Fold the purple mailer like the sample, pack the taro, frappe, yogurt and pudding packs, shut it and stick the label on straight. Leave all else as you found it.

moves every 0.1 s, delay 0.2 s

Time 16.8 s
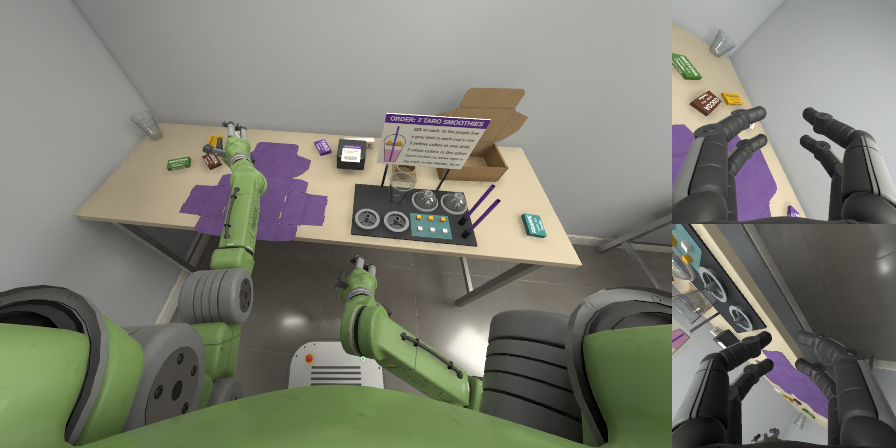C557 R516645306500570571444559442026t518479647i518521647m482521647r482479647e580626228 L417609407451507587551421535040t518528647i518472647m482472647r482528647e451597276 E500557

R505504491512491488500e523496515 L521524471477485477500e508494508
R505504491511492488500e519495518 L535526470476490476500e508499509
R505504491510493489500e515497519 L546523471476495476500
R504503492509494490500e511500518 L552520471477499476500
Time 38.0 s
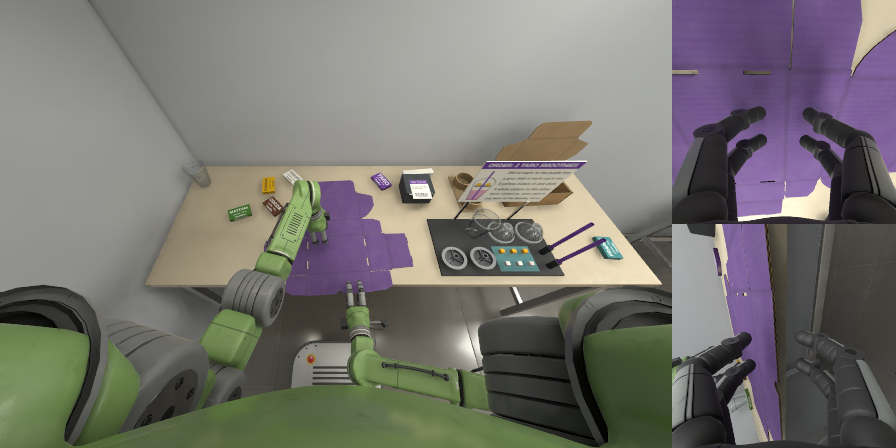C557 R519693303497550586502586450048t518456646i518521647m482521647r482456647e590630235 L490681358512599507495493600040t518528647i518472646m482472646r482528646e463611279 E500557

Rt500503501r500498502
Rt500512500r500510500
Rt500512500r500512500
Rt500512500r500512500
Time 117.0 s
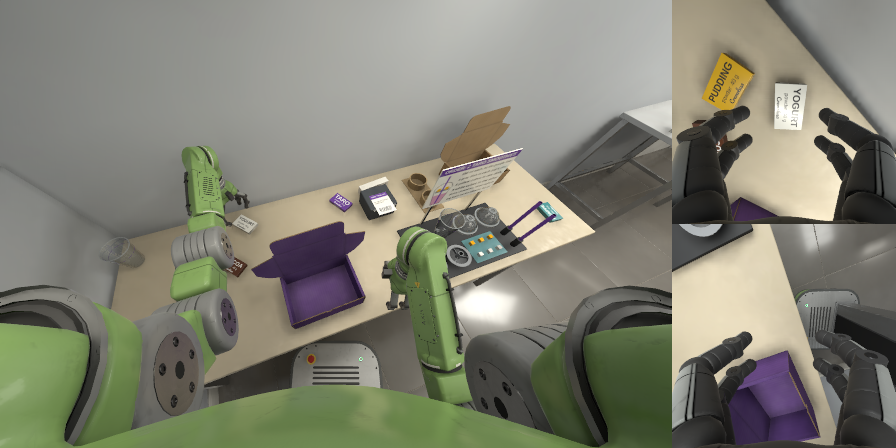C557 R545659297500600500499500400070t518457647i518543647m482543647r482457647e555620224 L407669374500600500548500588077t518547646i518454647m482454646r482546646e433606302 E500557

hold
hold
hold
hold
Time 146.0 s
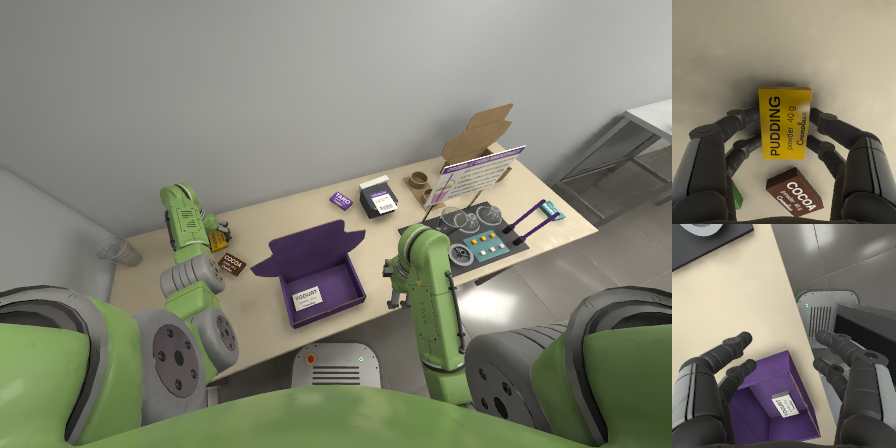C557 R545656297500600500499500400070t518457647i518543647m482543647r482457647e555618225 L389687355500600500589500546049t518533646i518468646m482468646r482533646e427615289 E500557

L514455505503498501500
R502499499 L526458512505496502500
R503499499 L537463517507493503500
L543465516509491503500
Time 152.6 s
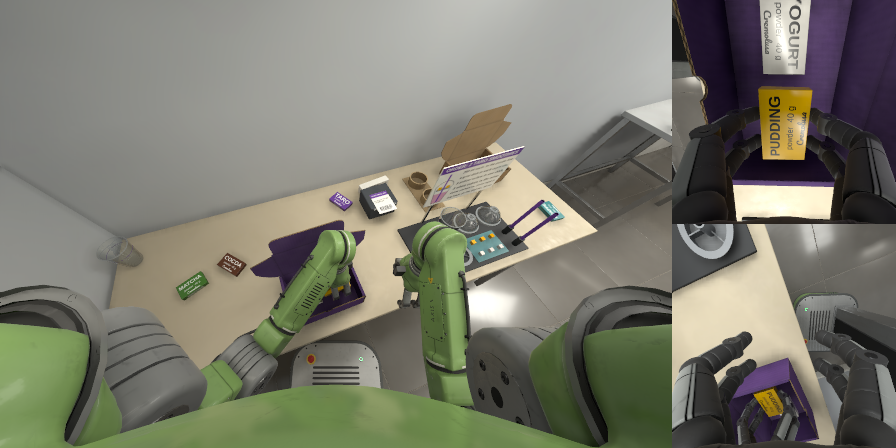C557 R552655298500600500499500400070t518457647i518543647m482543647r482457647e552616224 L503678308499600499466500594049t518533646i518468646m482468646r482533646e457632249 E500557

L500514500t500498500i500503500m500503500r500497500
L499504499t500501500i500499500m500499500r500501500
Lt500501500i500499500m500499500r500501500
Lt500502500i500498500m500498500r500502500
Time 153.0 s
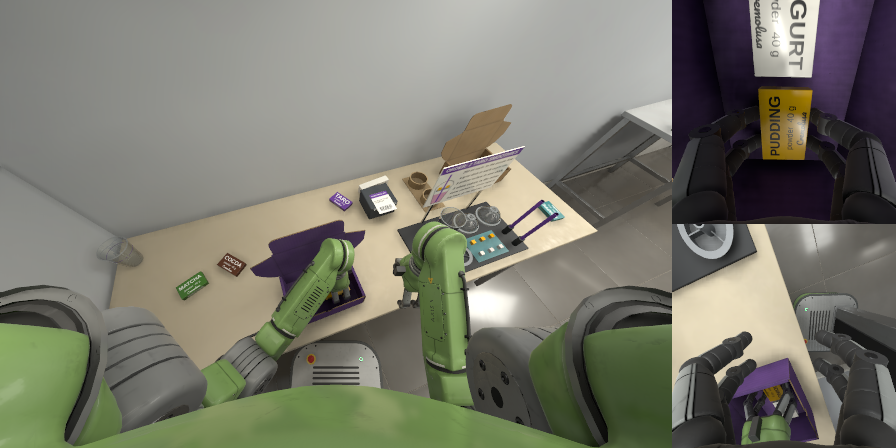C557 R552655298500600500499500400070t518457647i518543647m482543647r482457647e552616224 L503687308499600500466500594049t518533646i518468646m482468646r482533646e456635248 E500557

Lt500502500i500498500m500498500r500502500
Lt500505500i500494500m500494500r500505500
hold
hold
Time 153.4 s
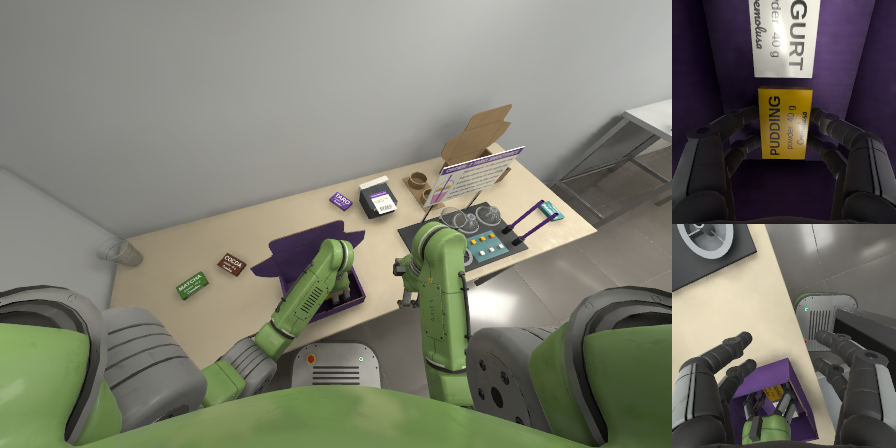C557 R552655298500600500499500400070t518457647i518543647m482543647r482457647e552616224 L503687308500600500466500594055t518536646i518465647m482465646r482536647e456635248 E500557

hold
hold
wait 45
Rt500497500i500503500m500503500r500496500 L500479500
L500458499
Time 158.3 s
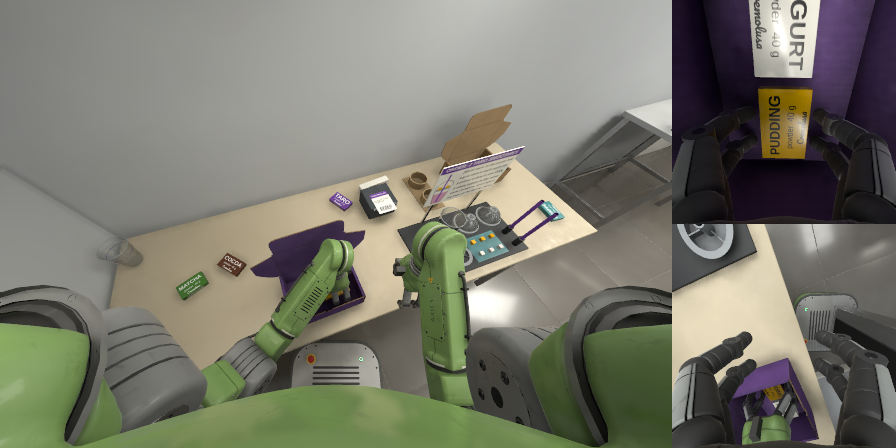C557 R552655298500600500499500400070t518457647i518543647m482543647r482457647e552616224 L503687308500600500466500594064t518540646i518460647m482460646r482540646e456635248 E500557

L501450496
R499499499 L501451492501500500500t500503500i500497500m500497500r500503500
R499495501502500500500 L497451485505499500500t500507500i500494500m500493500r500507500
R499492504503500500500 L491450480510498500500i500494500m500494500
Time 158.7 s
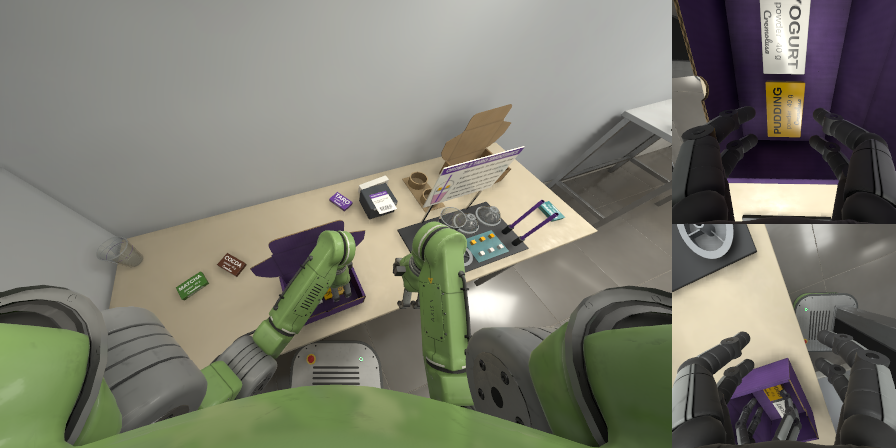C557 R552655298500600500499500400075t518454647i518546647m482546647r482454647e552616224 L503673307500600500466500594064t518540646i518460647m482460646r482540646e457630249 E500557

R498488507505500500500 L486449478515499500500r500504500
R497485509506500500500 L484448480519501502500
R497482511507500500500 L483447486523504504500
R498480513508500500500e500501503 L482446494525507506500e469477486
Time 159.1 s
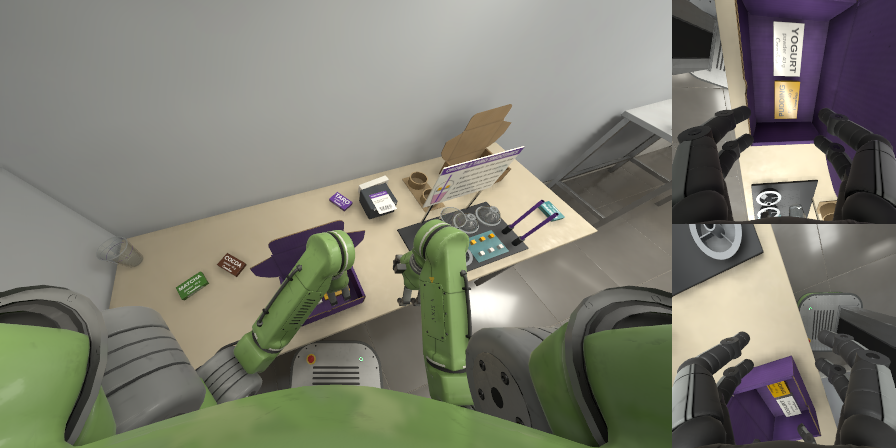C557 R552652300499600505499505400076t518454647i518546647m482546647r482454647e552616225 L500651300501599515465486593076t518546646i518454647m482454646r482546647e451623241 E500557

R498479515509500500500 L482447503525508509500e476485494
R497479515509500500500 L481449509525509511500e486497503
R497479515509500500500e500502505 L479452515523508511500e493507504
R498478515509500500500 L477452520522507510500
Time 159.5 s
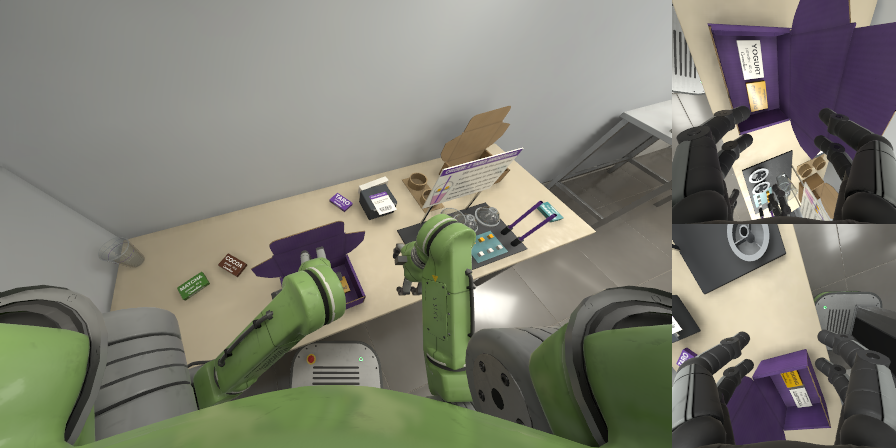C557 R551644306500599516499516401076t518454647i518546647m482546647r482454647e553618227 L493628299497587550476451584077t518547646i518454647m482454646r482546647e439617236 E500557

R498480514509500500500 L474455524520505508500
R498481513508500500500 L472459528517504505500
R498483512507500500500 L471463533514503503500
R498484511507500500500 L471466537511502502500
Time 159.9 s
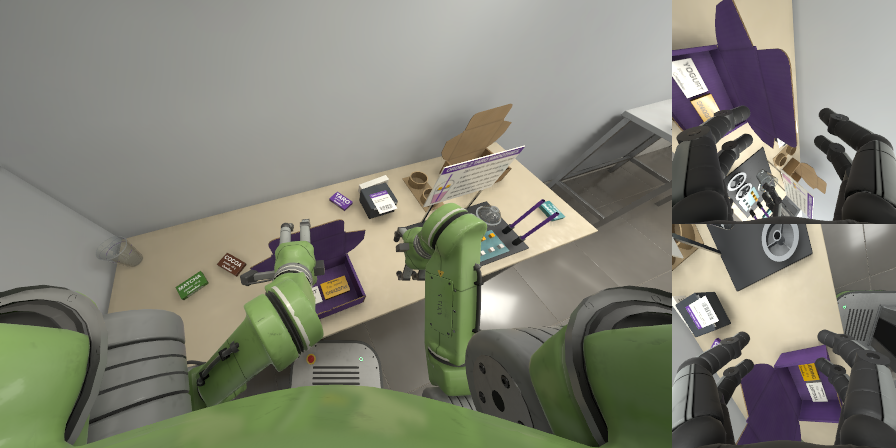C557 R550633313500595530499530405076t518454647i518546647m482546647r482454647e553616230 L482606308494566575492424565077t518547646i518454647m482454646r482546647e437618236 E500557

R499486510506500500500 L472470540508502501500
R499488509505500500500 L473472543507502500500
R499489508505500500500 L473476547506502500500
R499489507505500500500 L473479549504503500500
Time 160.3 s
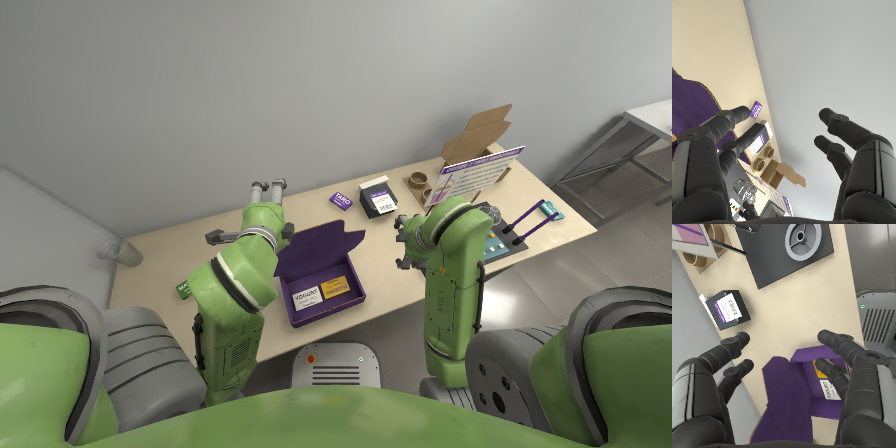C557 R549626318500592539499539408076t518454647i518546647m482546647r482454647e553617234 L470591324496553585497415553077t518547646i518454647m482454646r482546647e448622237 E500557

R499491506504500500500 L474481550503503500500
R498492505503500500500 L476484547502503501500
R498495503502500500500 L484490529502502501500
L494496509
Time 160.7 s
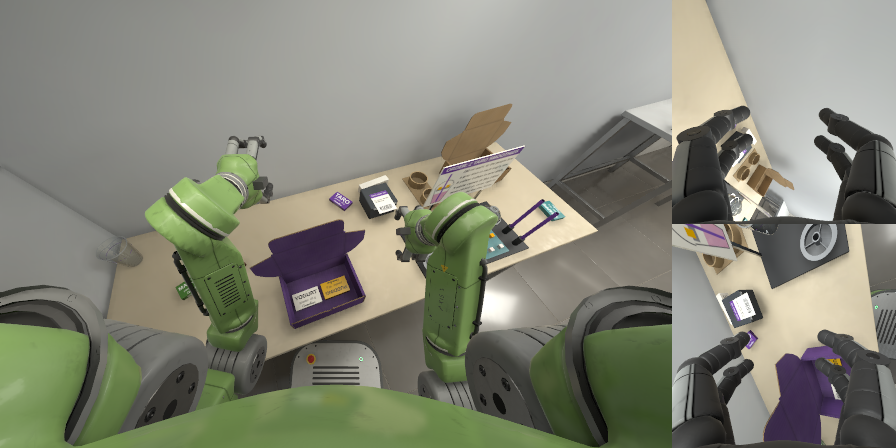C557 R548622321500589545499545411076t518454647i518546647m482546647r482454647e552618236 L460582342499548587499413548077t518547646i518454647m482454646r482546647e455620256 E500557

hold
R501499497
hold
hold
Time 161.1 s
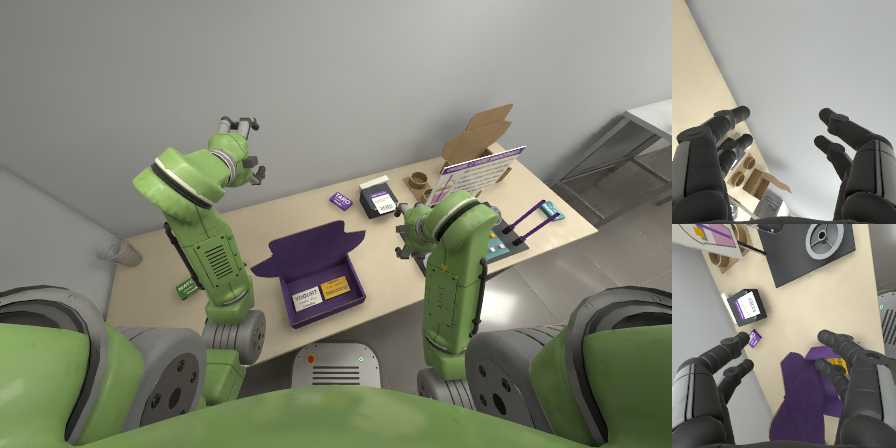C557 R548621322500588547499547412076t518454647i518546647m482546647r482454647e553618237 L456579352500547588500412547077t518547646i518454647m482454646r482546647e454618262 E500557

B501498500
L500500500 B503493500
B505486500
B507479500
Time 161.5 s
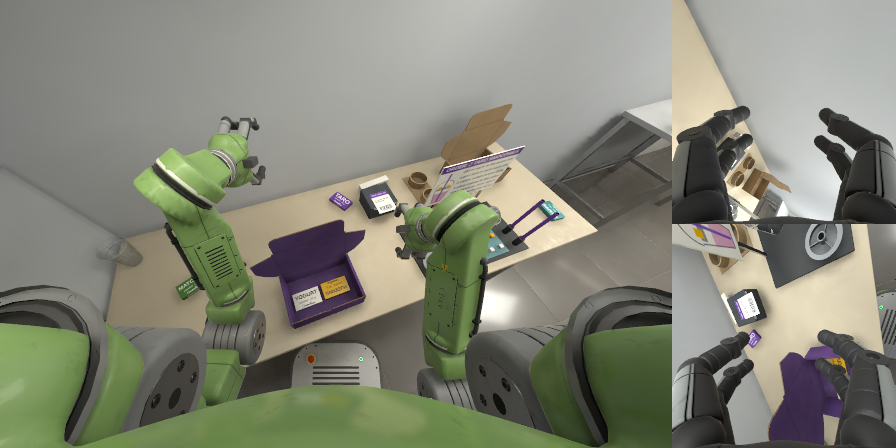C557 R548620322500588547499547412076t518454647i518546647m482546647r482454647e553618237 L456579353500547588500412547077t518547646i518454647m482454646r482546647e454618263 E500557

B510472501
B512465501
B514459501
B516453500
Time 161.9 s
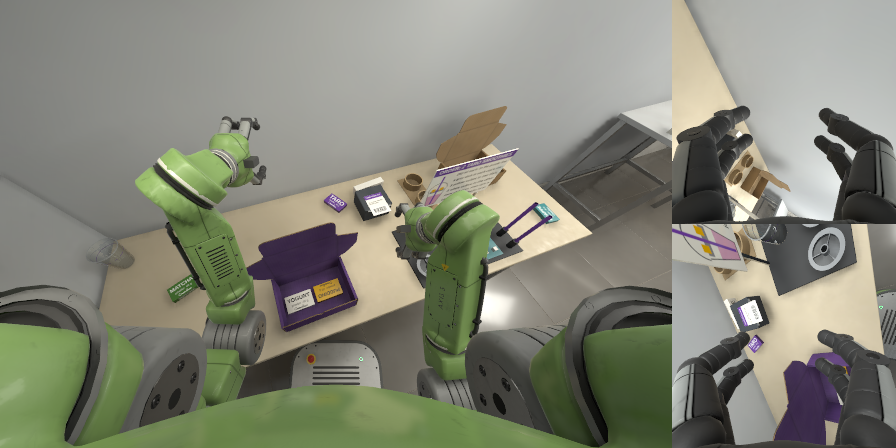C557 R549620322500588547500547412076t518454647i518546647m482546647r482454647e556618238 L456579353501547588500412547077t518547646i518454647m482454646r482546647e458618264 E500557

B518448501
B519445501
B520442501
B521439501
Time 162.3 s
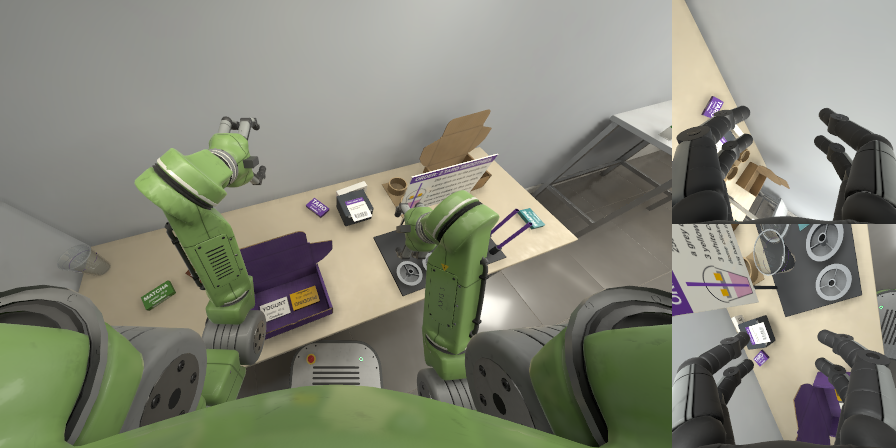C557 R549620322500588547499547412076t518454647i518546647m482546647r482454647e553618237 L456579353500547588500412547077t518547646i518454647m482454646r482546647e455618263 E500557

B522437501
B523436501
B523436501
B522436501
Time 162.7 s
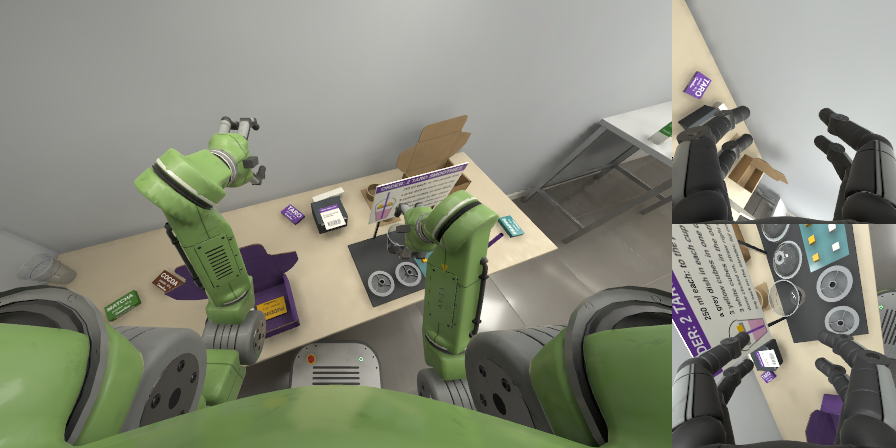C557 R548620322500588547499547412076t518454647i518546647m482546647r482454647e553618237 L456579353500547588500412547077t518547646i518454647m482454646r482546647e454618263 E500557

B521438501
B521440501
B520444501
B518448500
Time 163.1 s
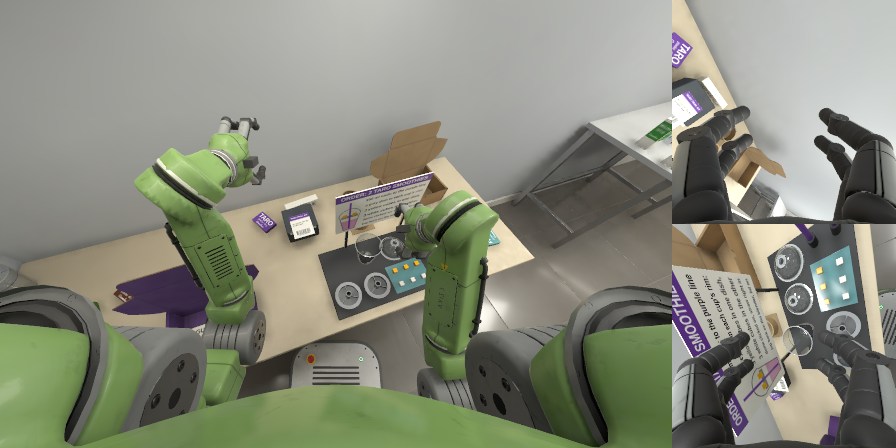C557 R548621322500588547499547412076t518454647i518546647m482546647r482454647e556618238 L456579353500547588500412547077t518547646i518454647m482454646r482546647e457618263 E500557

B516452500
B515457501
B513464501
B510470500
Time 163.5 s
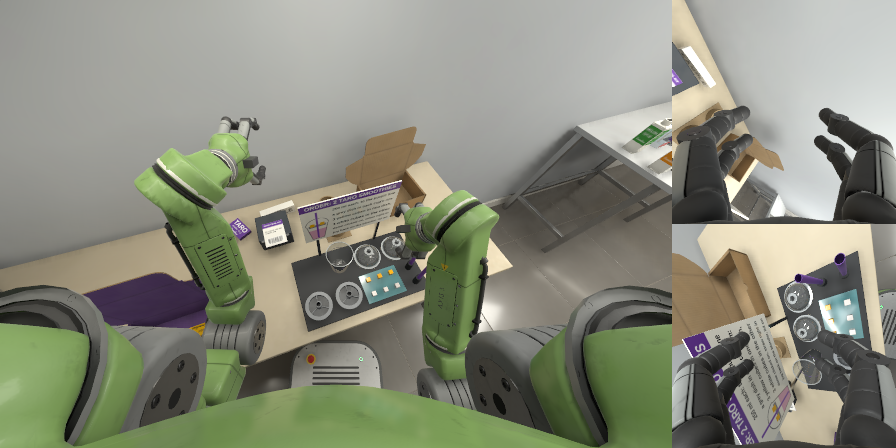C557 R548621322500588547499547412076t518454647i518546647m482546647r482454647e554618238 L455579353500547588501412547077t518547646i518454647m482454646r482546647e456618263 E500557

B508477500
B506484501
B503492500
hold
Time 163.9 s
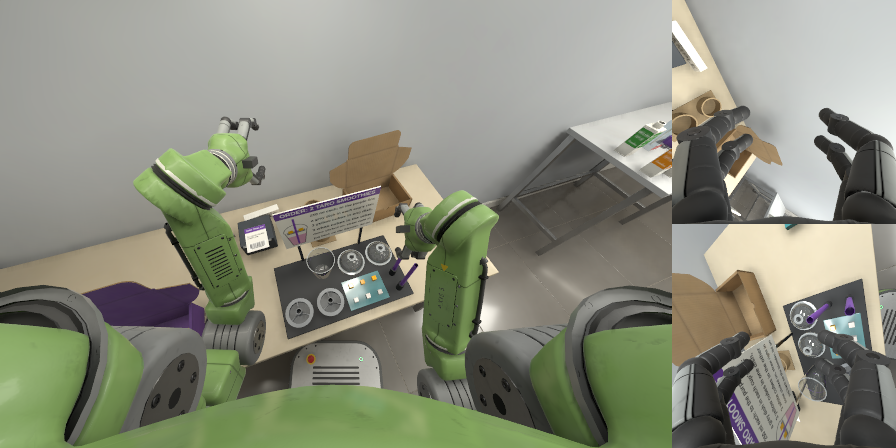C557 R548621322500588547499547412076t518454647i518546647m482546647r482454647e551618236 L455579352500547588501412547077t518547646i518454647m482454646r482546647e453618262 E500557

hold
hold
hold
hold
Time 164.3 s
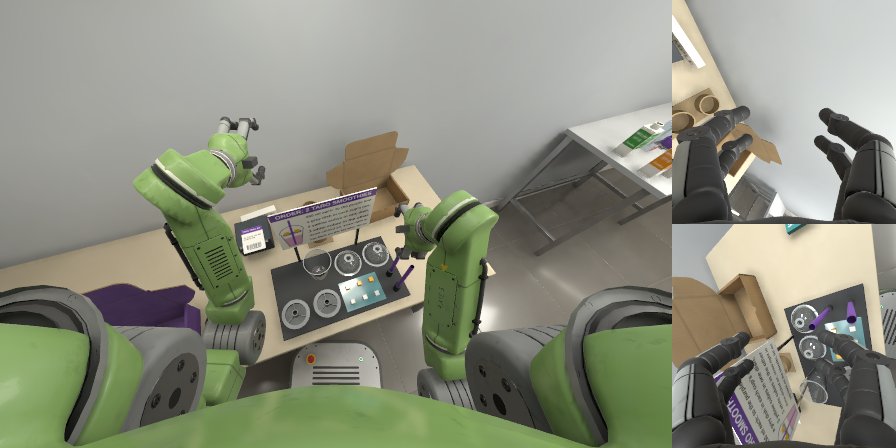C557 R548621322500588547499547412076t518454647i518546647m482546647r482454647e552618237 L455579352500547588500412547077t518547646i518454647m482454646r482546647e454618262 E500557

hold
hold
hold
hold
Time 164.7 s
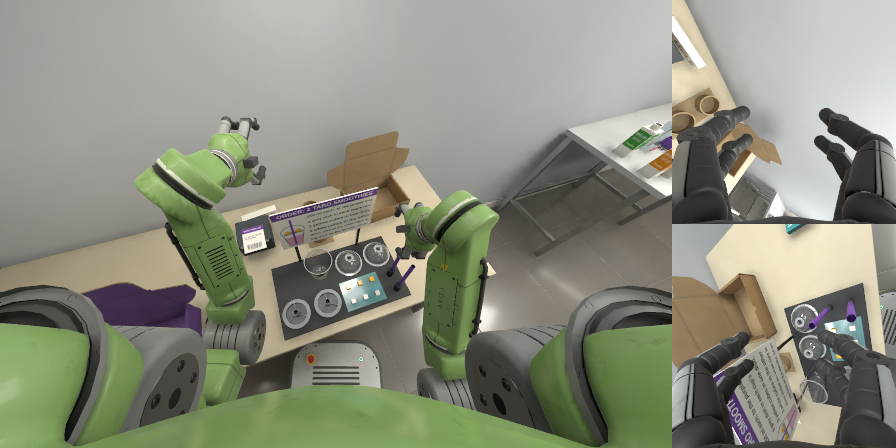C557 R548621322500588547499547412076t518454647i518546647m482546647r482454647e553618237 L456579353500547588500412547077t518547646i518454647m482454646r482546647e454618262 E500557

R503490517501509500500 L487519496494497510500
R508484536502517501500 L475540494487494519500
R513491539501520503500 L471548499483494520500
R519503534499520504500 L471548506482495518500
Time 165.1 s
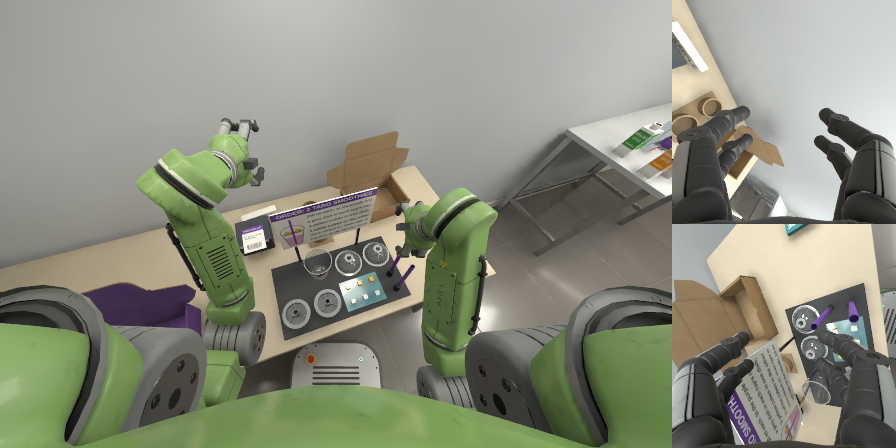C557 R549619326503588547495547412076t518454647i518546647m482546647r482454647e552617241 L453582352496550587505413550077t518547646i518454647m482454646r482546647e454619261 E500557

R525515527496520505500 L470546511482496516500
R531526519495520506500 L469544514482497513500
R535534509494519506500 L468542516481499509500
R537539501492517506500 L466540517481502506500
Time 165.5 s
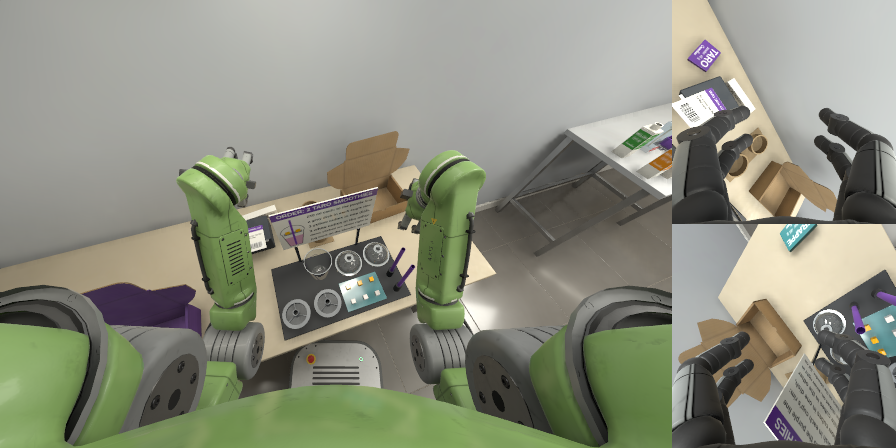C557 R557620340511590542466543416076t518454647i518546647m482546647r482454647e552615256 L440604354474566570522433571077t518547646i518454647m482454646r482546647e454619257 E500557

R539540495491516506500 L464536515481504503500
R539540491491516505500 L463535513482505501500
R539540489491516505500 L462534511482507499500
R540539488491516505500 L460534509482509497500
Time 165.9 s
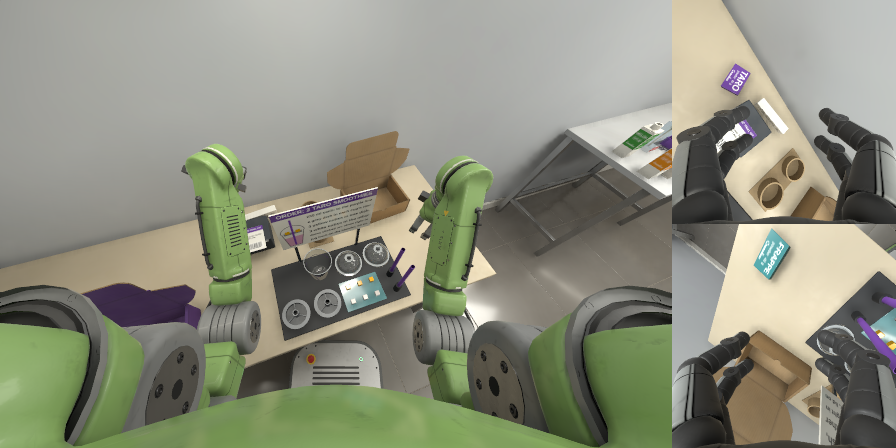C557 R573637341511595528441529424076t518454647i518546647m482546647r482454647e555619260 L424623361467581549530460586077t518547646i518454647m482454646r482546647e451616267 E500557

R541536490492517505500 L459536505482511495500
R540532494492518504500 L459539502482513493500
R537527501493519504500 L461542499483515491500
R535522509495521504500 L464544496484516490500
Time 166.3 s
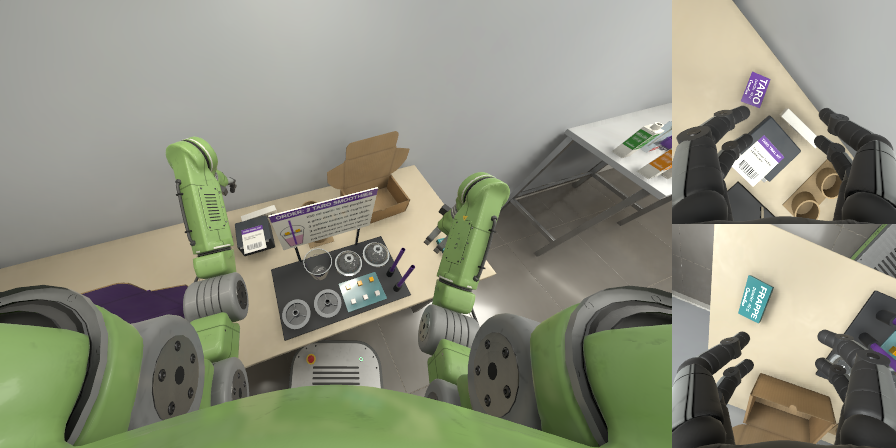C557 R589652337508599514424515436076t518454647i518546647m482546647r482454647e560623263 L410637364474592531539481590077t518547646i518454647m482454646r482546647e443611279 E500557

R532517518496523504500 L468547493486518489500
R527512524497522504500 L474545492488517489500
R516505517499514502500 L485527495493511494500
L495507498
